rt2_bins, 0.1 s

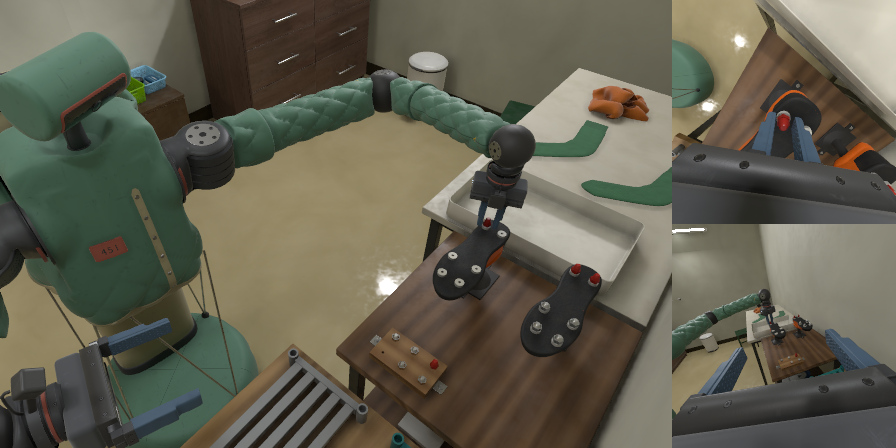R 620 -82 406, 17 98 -7, 98 -17 9, 110. L 612 658 171, 0 0 -100, 85 52 0, 24. Camera 969 -133 928, -54 48 -70, 66 75 1

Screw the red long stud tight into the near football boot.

0 128 128 128 128 128 128 0 129 128 127 128 128 135 239
